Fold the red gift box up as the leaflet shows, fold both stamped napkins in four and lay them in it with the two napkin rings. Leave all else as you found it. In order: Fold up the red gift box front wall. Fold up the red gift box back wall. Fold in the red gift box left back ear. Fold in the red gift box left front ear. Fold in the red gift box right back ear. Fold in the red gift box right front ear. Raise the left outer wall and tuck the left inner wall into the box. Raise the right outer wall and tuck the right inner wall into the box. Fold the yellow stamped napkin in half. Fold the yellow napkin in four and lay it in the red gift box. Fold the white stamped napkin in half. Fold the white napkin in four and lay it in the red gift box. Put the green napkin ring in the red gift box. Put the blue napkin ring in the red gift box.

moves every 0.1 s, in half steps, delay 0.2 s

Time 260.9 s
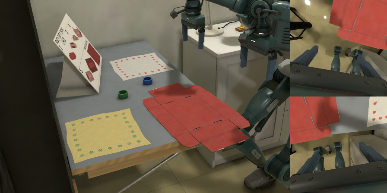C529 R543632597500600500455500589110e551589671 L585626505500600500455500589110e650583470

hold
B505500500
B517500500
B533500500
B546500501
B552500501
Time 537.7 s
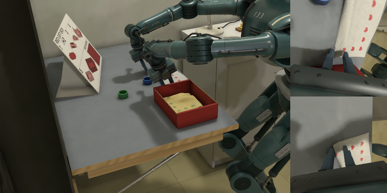C529 R495672629530595511589468533026e546606653 L515673574528594519590467530026e537600502

R503482497495486507500 L494484502499512508500
R513484500495476507500 L494486505503524507500
R520486499495468504503e514480530 L492488509505532506503e501502507
R524490498495464504500 L493490513502534506500e499494524
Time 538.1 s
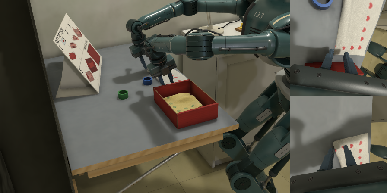C529 R495667628524597510588474541029e548603658 L514668575523596517593473524029e537597503

R530492499494464505500 L493488516502534506500
R531496500494466505500 L492488519504534505500
R527494499495466504500 L491488520505534506503
R526496497495464504500 L489492519505534506500
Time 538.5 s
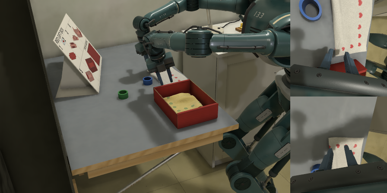C529 R500665628518598512576479561032e551601664 L512666577523596514597477502032e537596507

R526496500494464505504 L491494520505534506500
R526496500494466505500 L494494521505534506500
R527496499495466504503 L494494521505534506503
R529496497495464504500 L491496520503534507500
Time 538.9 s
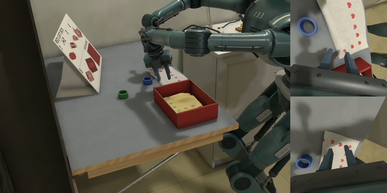C529 R506664628510599512556485582036e556600672 L510664582522597511595481473035e537598514

R530496496494464505500 L491496520503534507500e502494532
R531496493494466505500 L494498521504534505500
R530496489495466504503 L494498521505534506500
R529498485495464504500 L495500522505536506500
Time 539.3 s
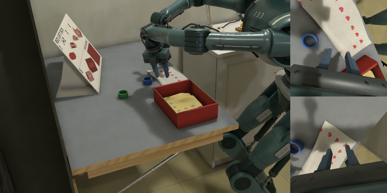C529 R513663627503600509532490594037e561599678 L508663586520598508585487449038e537598521

R526498481494464505500 L495500522505536506503
R525500480494466505500e510494510 L495502522505534506500
R523502474494466505500 L495502522505534506500
R525502467495464504500 L495504525503534507500
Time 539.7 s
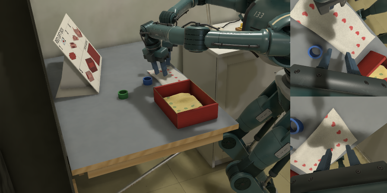C529 R519662623497600505507495600040e564599681 L507663591518598506569492428041e538599526

R527504460495464504500 L494506528503534507500
R527504457494466505500 L495506529504532505500
R525504461494470505500 L496504527504530505500
R519502472497478503500 L498504523504522505500
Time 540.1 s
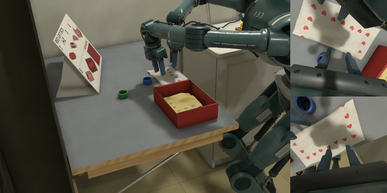C529 R524663616492600500480498598040e564599681 L506664597515599505548497412041e540601534

R513502481498486501500 L499502514503514503500
R507500492498492501500
R502500499 L498500501
hold
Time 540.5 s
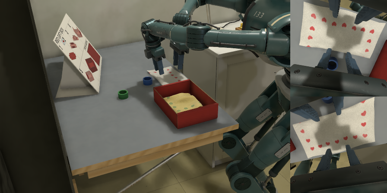C529 R528664610490599497465500594040e563600680 L505664601514599505535500406041e541602537

hold
R500506500500502500503 L500506500500500500503
R500512500500500500504 L500512500500500503504
R503520500 L500522500
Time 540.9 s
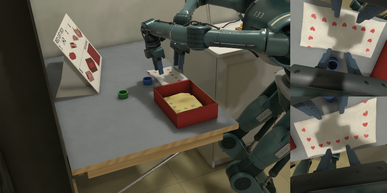C529 R528664610490599496465500594042e563600680 L505665601513599505535500406043e541603538

R503528500500500500500 L500528500500500503500e500504500
R503530500 L499530498498500504500
R503528500 L500528500
R503524500 L500526500
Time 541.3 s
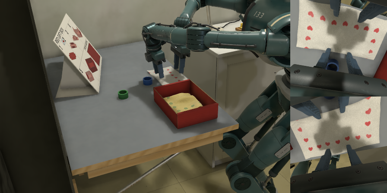C529 R528669610490599496465500594044e563603680 L505670601511599504535500406045e541604538

R502522499500500500503 L497522500
R500518500 L500518500
R500514500 L502516499
R498510501 L502516499
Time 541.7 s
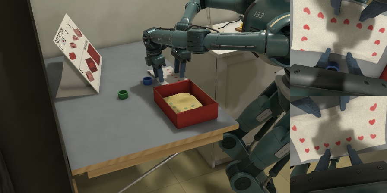C529 R529674610490599496465500594047e563605680 L505674601510599504535501406045e542607538

R500506500
R500502500 L500506500
R500502500500500500497
hold
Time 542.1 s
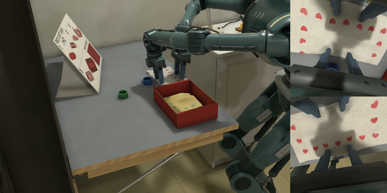C529 R529675610490599496465500594047e563606680 L505676601510599504535500406045e542607539

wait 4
R500504500
hold
hold
R500504500500500500496 L500506500500500500496
hold
R500504500499500498496 L500504500500500500496
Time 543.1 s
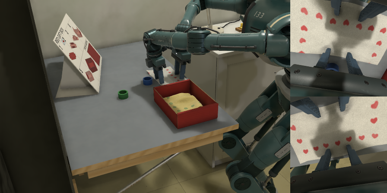C529 R529675610490599497465500594042e562606680 L505676601510599503535500406041e542607539

R500504500499500498496
R498504501500500500496 L500506500500500500496
R500504500500500500496
R500504500500500500496 L500504500500500500496
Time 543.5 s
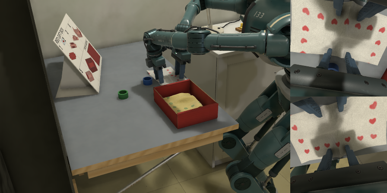C529 R529675610490599496465500594035e563606680 L505676601510599503535500406034e542607539

R500504500500500500496
R500504500500500500496 L500506500502500499496
R500504500500500500496
R500504500499500498496 L500504500500500500496
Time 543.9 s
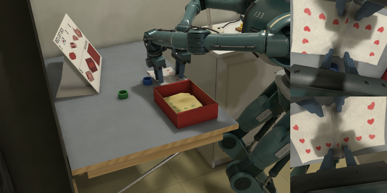C529 R529675610490599496465500594027e563606680 L505676601510599503535500406027e542607539

R500504500499500498496
R498504501500500500496 L498506501500500500496
R500504500500500500496
R500504500500500500496 L500504500500500500496
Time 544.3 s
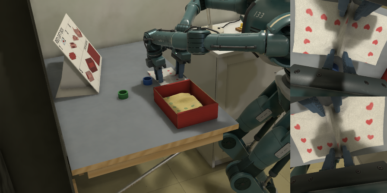C529 R529675610490599496465500594019e563606680 L505676601510599503535500406019e542607538

R500504500500500500496
R500504500500500500496 L500504500500500500496
R500504500500500500496
R498504501500500500497 L500504500500500500497
